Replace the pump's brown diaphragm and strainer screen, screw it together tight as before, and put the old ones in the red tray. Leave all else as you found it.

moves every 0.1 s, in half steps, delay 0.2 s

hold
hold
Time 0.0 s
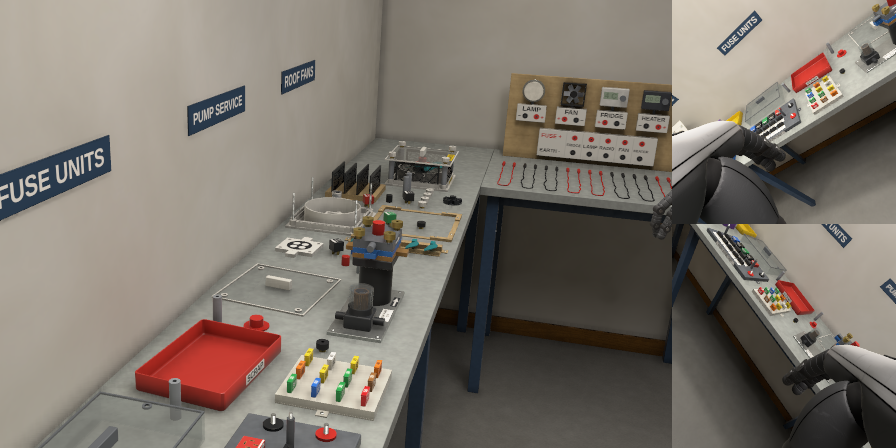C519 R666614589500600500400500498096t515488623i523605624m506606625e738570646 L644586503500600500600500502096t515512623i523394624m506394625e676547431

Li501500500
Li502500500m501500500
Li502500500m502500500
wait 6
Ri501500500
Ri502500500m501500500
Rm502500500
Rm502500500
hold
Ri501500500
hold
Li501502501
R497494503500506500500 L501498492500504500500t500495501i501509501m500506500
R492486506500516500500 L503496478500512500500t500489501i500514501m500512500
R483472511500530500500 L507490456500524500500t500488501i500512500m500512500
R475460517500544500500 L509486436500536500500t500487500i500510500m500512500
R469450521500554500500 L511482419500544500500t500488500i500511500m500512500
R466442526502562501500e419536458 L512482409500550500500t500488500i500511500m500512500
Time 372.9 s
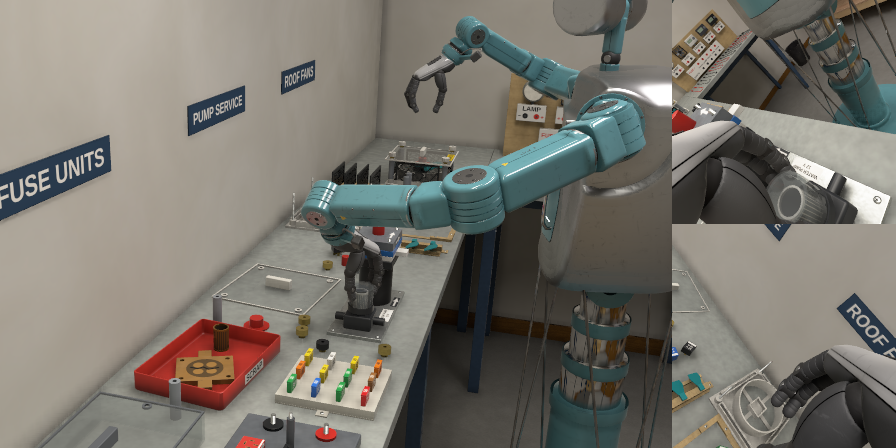C519 R561591759500600500400500500036t514521624i524572625m506573625e647573784 L517656607500600499427500431040t515480624i524425626m506425624e558593564

L500502500498612499500
L500502500498606499500t501486497i499509498m500504499e489486545
L501502498498576499500t500495500i499503500m500501500
L501500498498542499500t500501500i500499500m500499500
Li500498500m500498500
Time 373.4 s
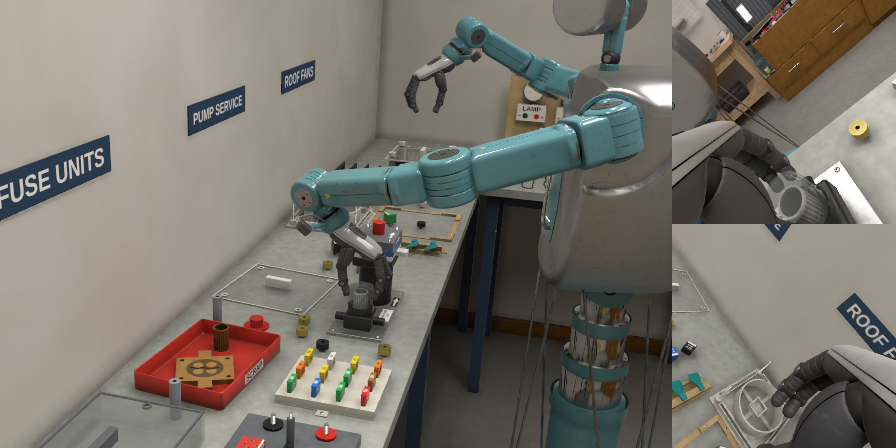C519 R561591759500600500400500500036t514521624i524572625m506573625e647573784 L517656607501600499403501524040t516481624i524426626m506425624e552590584

Lt500501500i500498500m500498500
Lt500501500i500497500m500497500
Lt500503500i500496500m500497500
Lm500499500
L500502500499476502500
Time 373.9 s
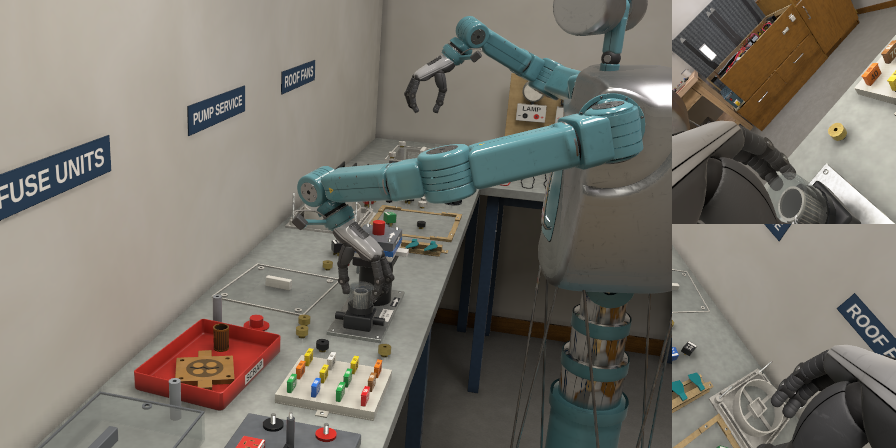C519 R561591759500600500400500500036t514521624i524572625m506573625e647573784 L518656607501600498409501542047t516484625i524423626m506422625e551589585

L500502500499434502500m501500500
L500500500499400502500
L498500499499388502500m500499501
L498500499501388503500e520508418
L501500498501388503500
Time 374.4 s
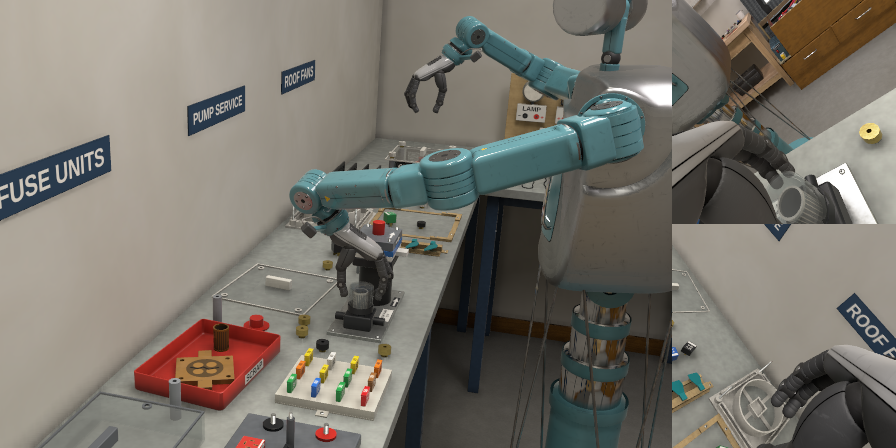C519 R561591759500600500400500500036t514521624i524572625m506573625e647572784 L517656607500600498400500491051t516487624i524420626m507421625e552591582

L503498499499388502500
L502498501501388503500e552502391
L502500501501388503500
L502500501501388503500
L502500501501394503500
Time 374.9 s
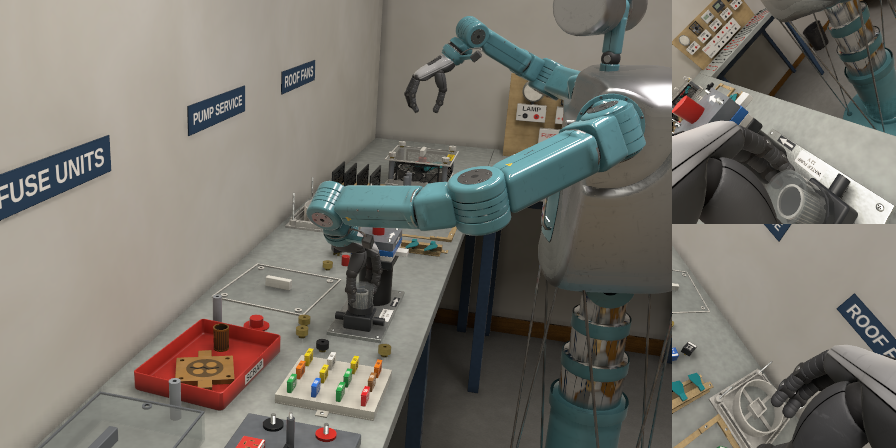C519 R561591759500600500400500500036t514521624i524572625m506573625e647573784 L517656607500600497455497411051t516487624i524420626m506420626e561593557

L502498501501406503500
L502500501501414503500e534474457
L501500503501420503500
L503500503501424503500e524500479
L503500503502424501500e523524489
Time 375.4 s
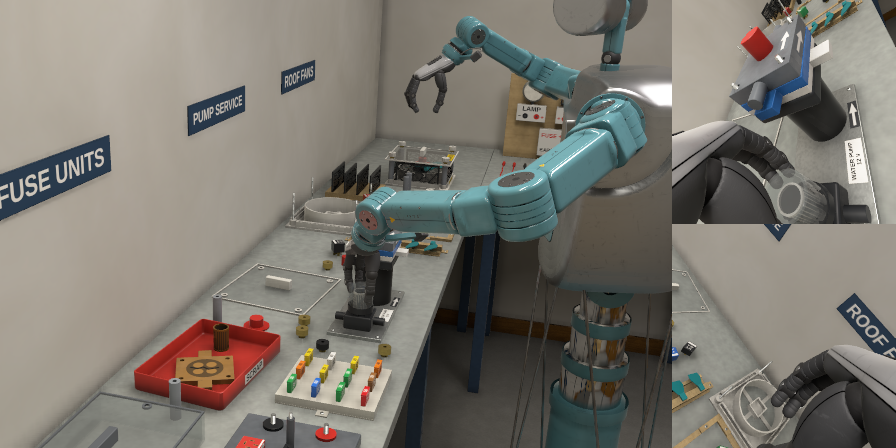C519 R561591759500600500400500500036t514521624i524572625m506573625e647573784 L517656607500600497541497409051t516487624i524420626m506420626e574589539

L501500503499418502500e522544499
L497500501499408502500e514560513
L496500499501398504500
L496500499501390504500
L497498501499408504500t500495500i500506500m500505500
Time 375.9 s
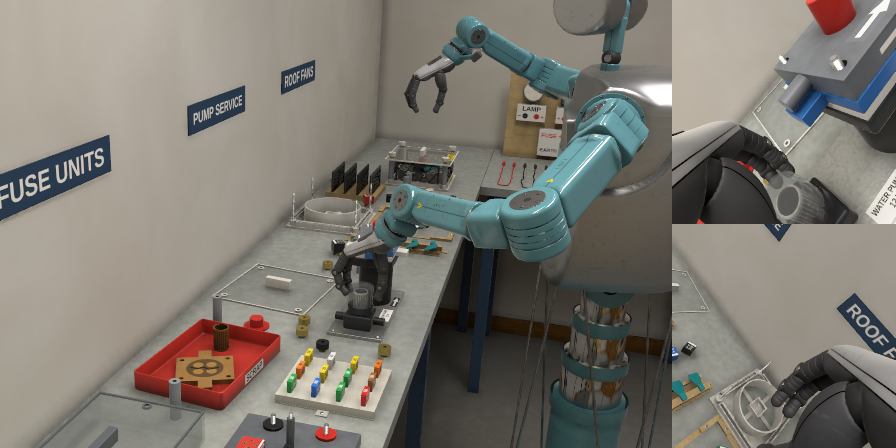C519 R561591759500600500400500500036t514521624i524572625m506573625e647572784 L518656607501600498592498462051t516487624i524420626m506420626e579596537

L499498502499442502500
L500500500498474499500t500495500i499506500m500506500
L501502498498492499500t500499500i499502500m500501500
Lt500493499i499504499m500504499
Lt501486497i499507498m500507497
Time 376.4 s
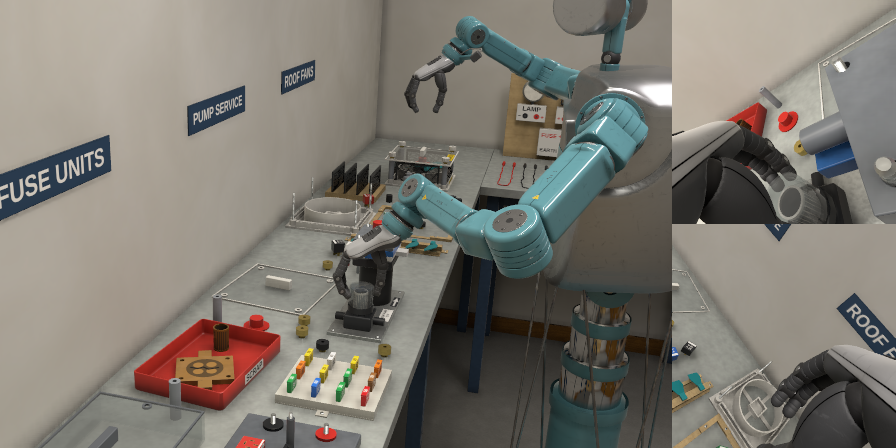C519 R561591759500600500400500500036t514521624i524572625m506573625e647572784 L517656607500600498599500517043t515483625i524425626m506425626e576606547

Lt501481496i499510498m500509497
L500500500500506500500
L500500500501544498500t501482497m500509498
L501500498501586498500
L503502499501608498500
L503502499501608496500e505434461
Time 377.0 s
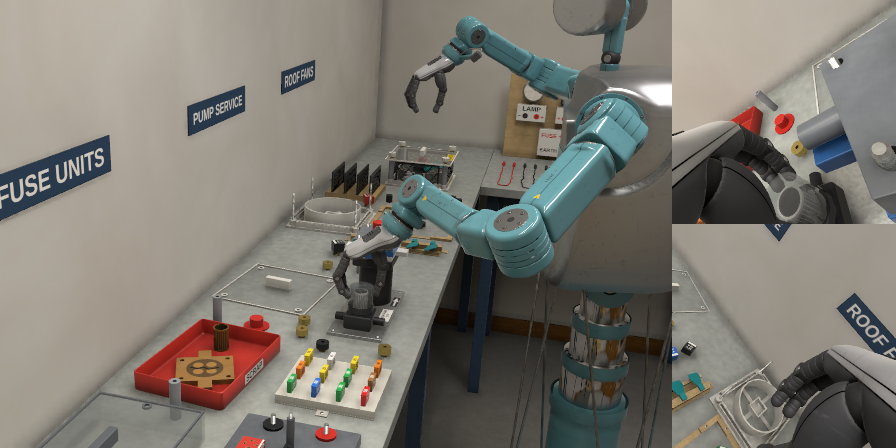C519 R561591759500600500400500500036t514521624i524572625m506573625e647572784 L517656607501600498600499505041t516482624i524426625m506426625e577605545

L503502499501598496500e488432479
L501500498501586498500
L499500497501578498500e481476506
L499502497501578498500
L499502497501580498500
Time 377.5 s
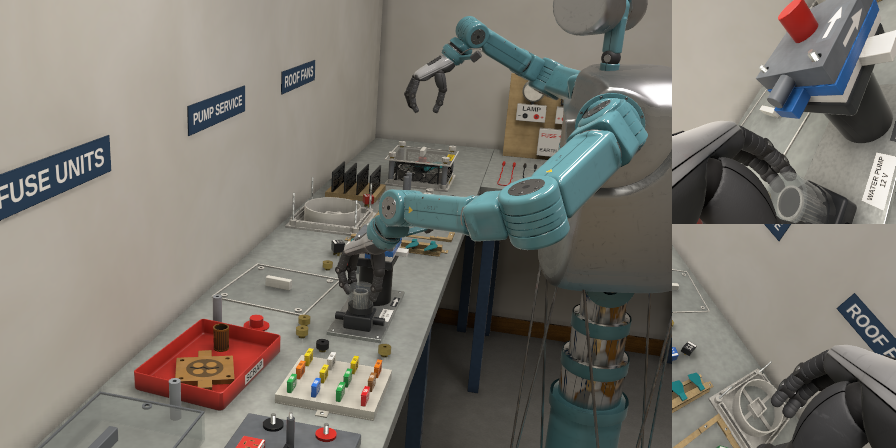C519 R561591759500600500400500500036t514521624i524572625m506573625e647572784 L518656607501600497566498425041t516481624i524426625m506425625e578590536

L499500497501586498500t499482496i499511498
L498500499501596498500
L498502499499608497500
L498500499499614497500
L498500499499614497500
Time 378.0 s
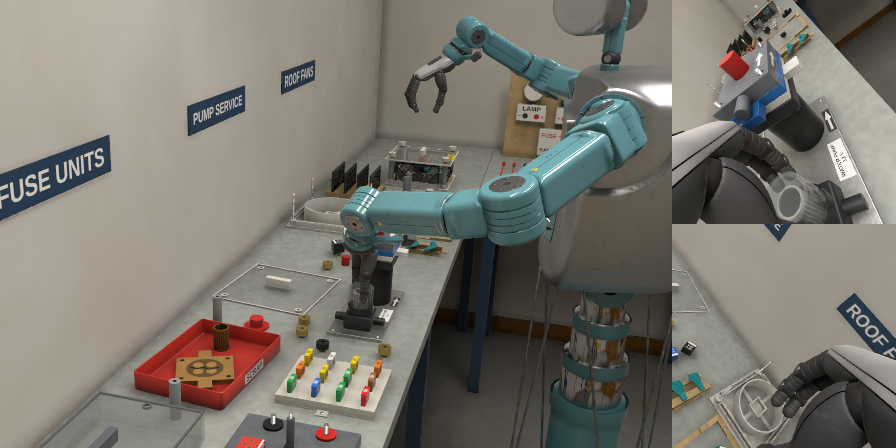C519 R561591759500600500400500500036t514521624i524572625m506573625e647573784 L518656607500600498496498400041t517481624i524426625m506425625e570592544

L498500499499614497500e441486611
L498500499497614497500
L497500501497614497500
L499500502499614497500
L499500502498614499500e482488566
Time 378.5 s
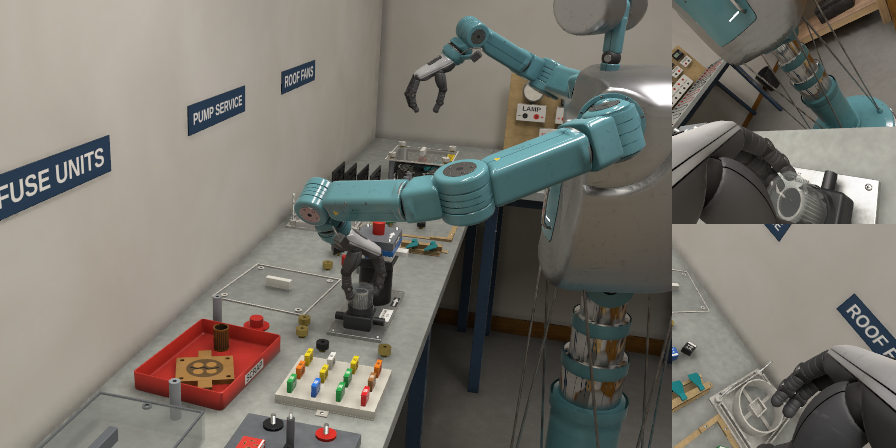C519 R561591759500600500400500500036t514521624i524572625m506573625e647572784 L518656607500600499413499451041t516481624i524426625m506425625e555592570

L499500502498602499500t500488498i499507499m500506498
L499500502496568499500t500497500i500502500m500502500
L499500502498534499500t500501500i500499500m500499500
L499500502498514499500t500501500i500499500m500499500
L500500500t500502500i500498500m500498500
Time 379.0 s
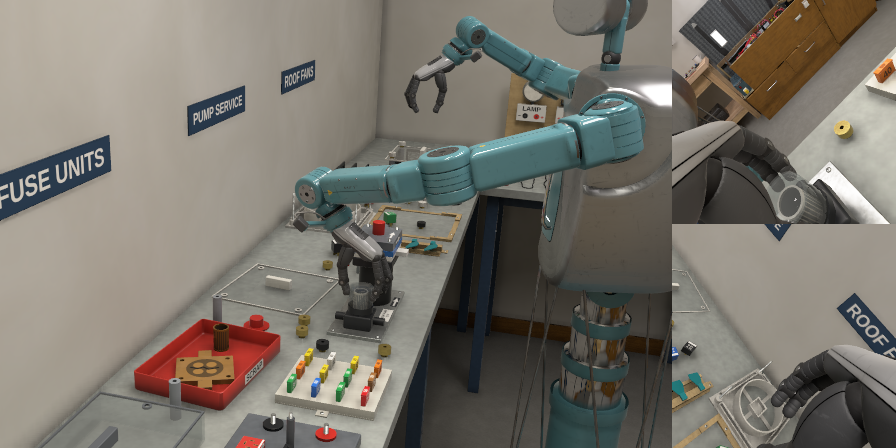C519 R561591759500600500400500500036t514521624i524572625m506573625e647572784 L517656607500600499407501537042t516482624i524425626m506425625e552590585

Lt500502500i500498500m500498500
Lt500504500i500496500m500496500
Lt500503500i500497500m500498500
L500500500500498500500t499502500
L500500500500468500500t499500500
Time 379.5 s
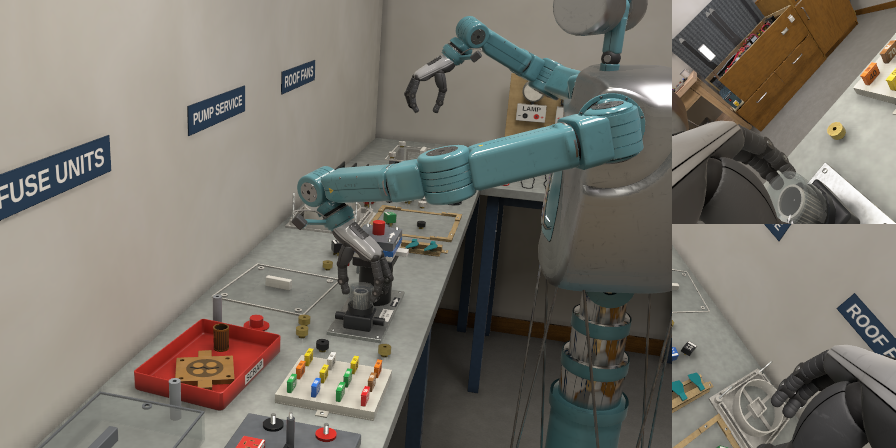C519 R561591759500600500400500500036t514521624i524572625m506573625e647572784 L517656607500600498409501542048t516485624i524422626m506421626e551590585

L500500500499424502500i499500500
L501500498499396502500e507504460
L501500498501388503500
L500500500501388503500
L500500500501388503500
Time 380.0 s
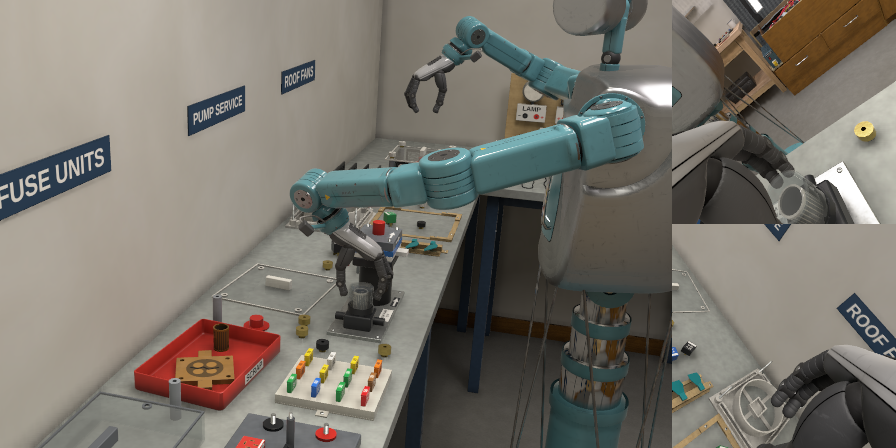C519 R561591759500600500400500500036t514521624i524572625m506573625e647573784 L517656607500600498400500498051t515486624i524420626m506420626e552591582

L501500498499386502500e544506390
L501498498501386503500
L502498501501388503500
L502498501501388503500
L502498501501396503500e556478424
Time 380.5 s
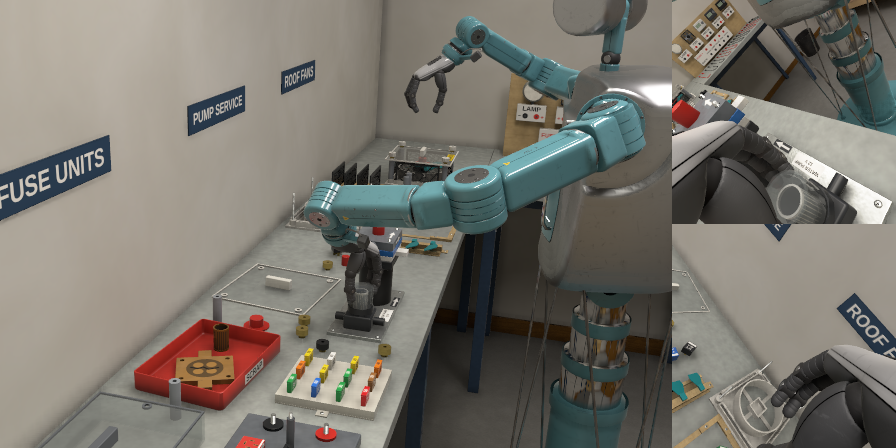C519 R561591759500600500400500500036t514521624i524572625m506573625e647573784 L517656607500600497450498413051t515486624i524420626m506420626e562593556

L502500501501408504500
L502500501501416504500
L502500501501420503500
L501500503502424501500e522502480
L503500503502424501500e523526489
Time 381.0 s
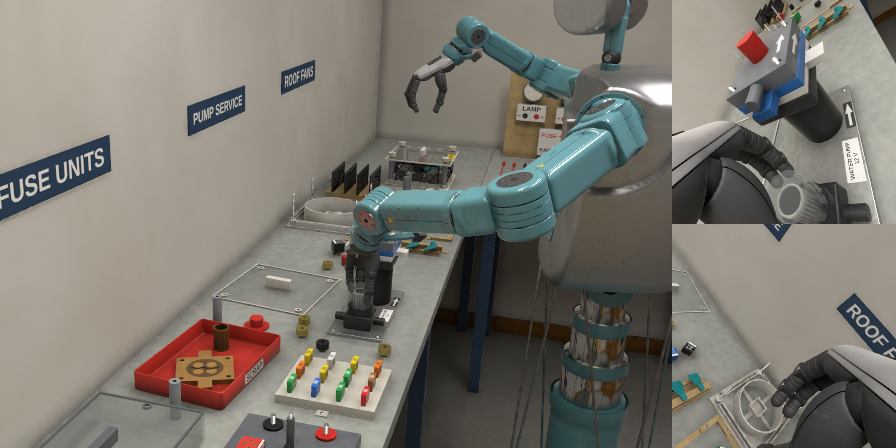C519 R561591759500600500400500500036t514521624i524572625m506573625e647572784 L517656607500600497537497407051t515486624i524420626m506420626e574589539

L501500503501416503500e523552501
L497498501501406503500e513562517
L496500499499396504500
L496500499499392504500t500499500i500501500m500502500
L498498499499414504500t500495500i500505500m500505500
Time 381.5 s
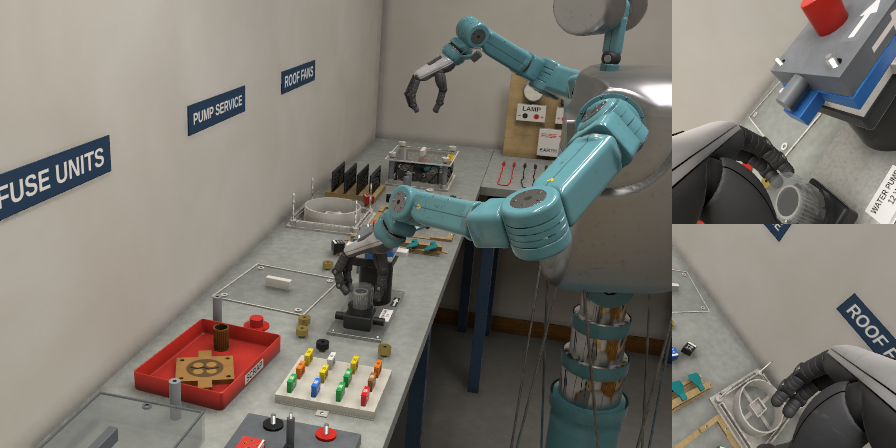C519 R561591759500600500400500500036t514521624i524572625m506573625e647572784 L518656607501600498590498456051t515486624i524420626m506420626e580597537

L500498500499450502500m500505500
L500500500500478500500t500495500i500506500m500506500
Lt500499500i500501500m500501500
Lt501492499i500504499m500504499
L502502501498500499500t501485497i499507498m500507497
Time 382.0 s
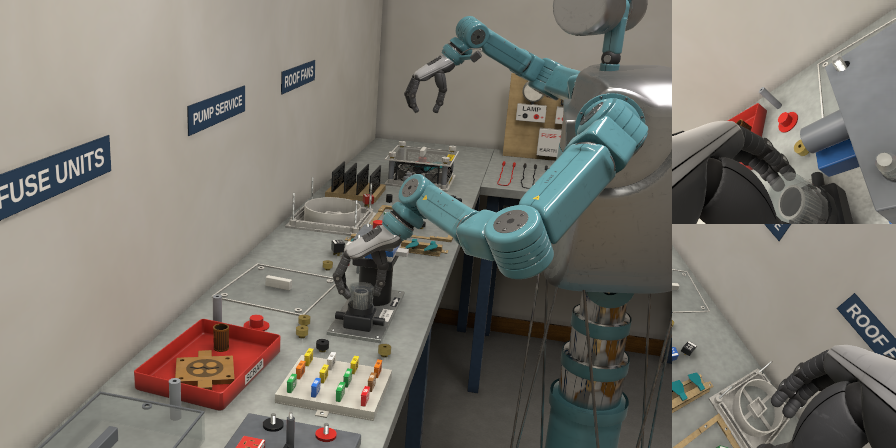C519 R561591759500600500400500500036t514521624i524572625m506573625e647573784 L518656607500600499599500517043t515483625i524424626m506424626e576607547

Lt502481496i499509498m500509497
L500500500
Lt502482496i499510498m500510497
hold
hold
L499498502
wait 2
L500500500501546498500
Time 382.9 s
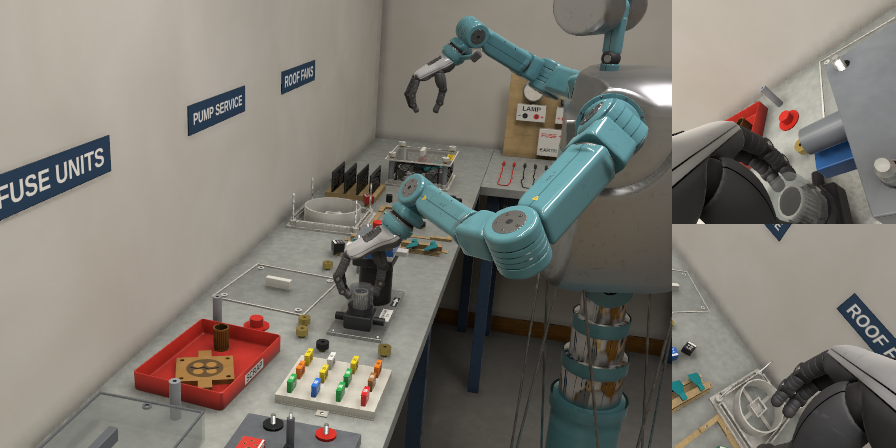C519 R561591759500600500400500500036t514521624i524572625m506573625e647573784 L518656607500600498598500518040t515481624i524426625m507425625e576607547

L500500500501592498500
L502500501501610498500
L502500501501608498500e505434461
L502500501501596496500e489432477
L501500498503584497500
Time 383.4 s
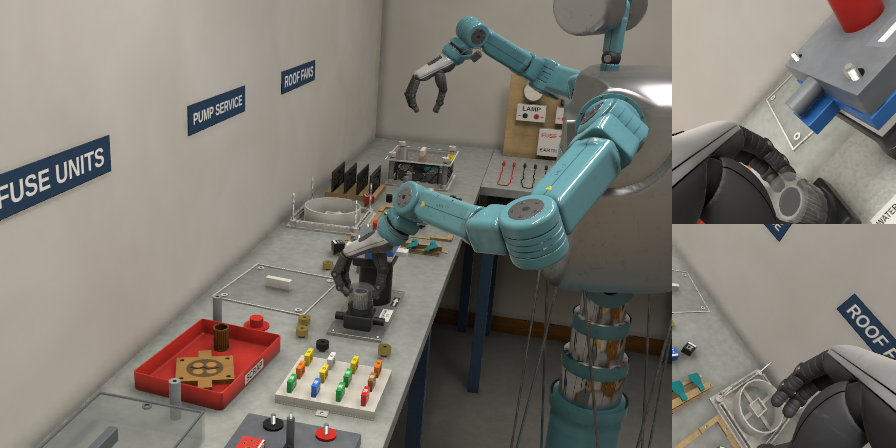C519 R561591759500600500400500500036t514521624i524572625m506573625e647572784 L518656607501600497590498457040t515481624i524426625m507425625e580599539

L501500498501578498500e484476505
L500500500501578498500
L500500500501580498500
L500500500501586498500
L500498500501598498500
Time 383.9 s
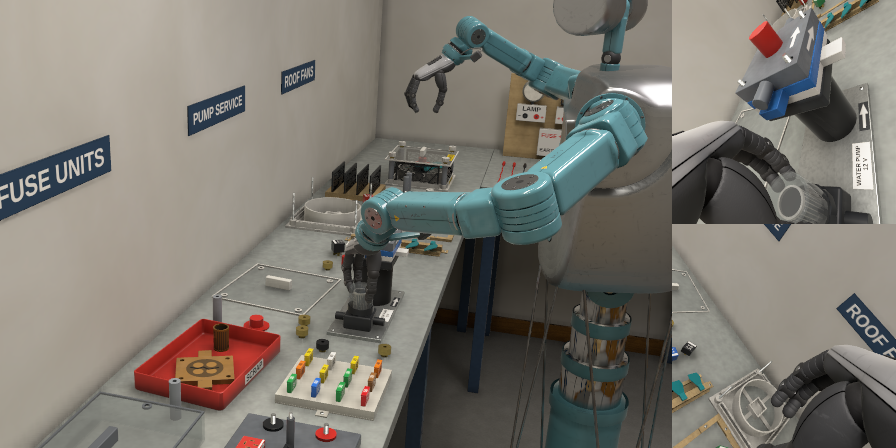C519 R561591759500600500400500500036t514521624i524572625m506573625e647572784 L517656607501600498537498407040t516481624i524426625m507426625e576590538

L500498500501608498500
L500500500501612498500
L500500500500614500500
L500500500498614499500e440484608
L498500499498614499500
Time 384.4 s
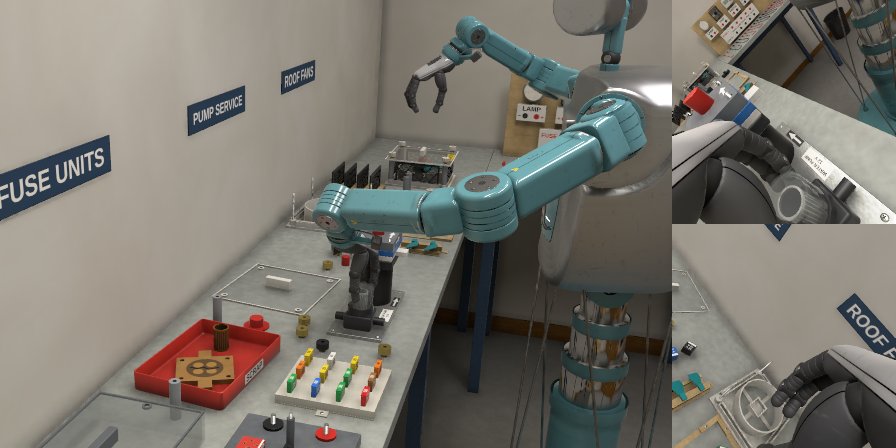C519 R561591759500600500400500500036t514521624i524572625m506573625e647572784 L517656607500600499448499415040t516481624i524426625m507426625e564595554

L498498499498614499500
L498498499498612499500
L498498499498612499500
L497498501498602499500t500488498i499506499m500506499e490484543
L497498501498570499500t500497500i500501500m500501500
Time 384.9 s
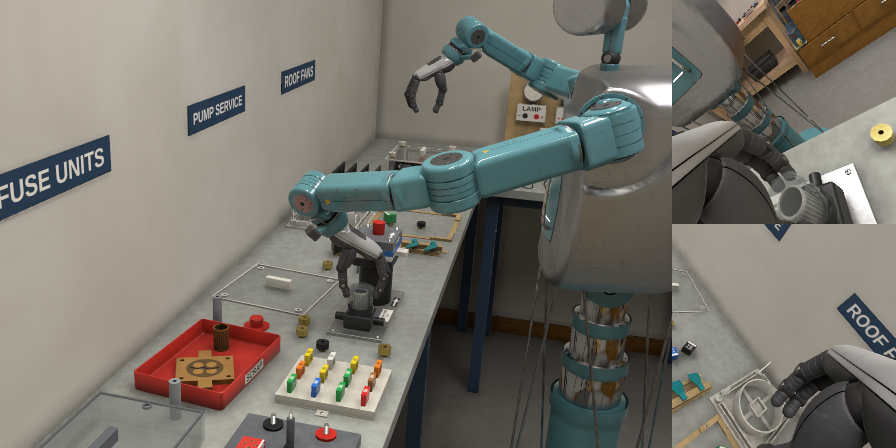C519 R561591759500600500400500500036t514521624i524572625m506573625e647572784 L517656607500600499400500500040t516481624i524426625m507426625e553592580

L498498499498536499500t500501500i500499500m500499500
Lt500502500i500499500m500499499
Lt500502500i500499500m500499500
Lt500503500i500498500m500498500
Li500498500m500498500
